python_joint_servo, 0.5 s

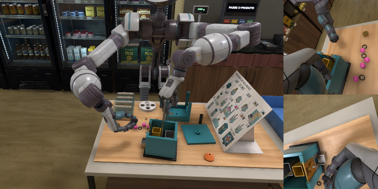R joints 91 35 -55 66 99 -99 81, 798 -149 146, -52 80 -31, 28 -18 -94, 5, tips 22 45 153, 34 69 155, 12 70 155. L joints 127 36 -104 102 84 -61 20, 735 45 187, -7 25 -96, -67 70 24, 24, tips 22 -28 153, 22 -88 154, 9 -55 92. Torso joints 457. Base. Camera 1608 -92 764, -87 -1 -50, -2 100 1
right.servo_j([1.582, 0.605, -0.959, 1.160, 1.727, -1.722, 1.416])
right.gripper.move(0.005)
right.move_thumb(0.022, 0.045, 0.153)
right.move_index(0.034, 0.069, 0.155)
right.move_middle(0.012, 0.070, 0.155)
left.servo_j([2.221, 0.623, -1.819, 1.779, 1.459, -1.064, 0.349])
left.gripper.move(0.024)
left.move_thumb(0.022, -0.028, 0.153)
left.move_index(0.022, -0.088, 0.154)
left.move_middle(0.009, -0.055, 0.092)
torso.move(0.457)
base.move(0.000, 0.000, 0.000)

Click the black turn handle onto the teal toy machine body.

right.servo_j([1.461, 0.659, -0.897, 1.263, 1.802, -1.523, 1.748])
right.gripper.move(0.000)
right.move_thumb(0.027, 0.079, 0.138)
right.move_index(0.030, 0.051, 0.147)
right.move_middle(0.008, 0.052, 0.146)
left.servo_j([2.137, 0.706, -1.749, 1.641, 1.575, -0.988, 0.439])
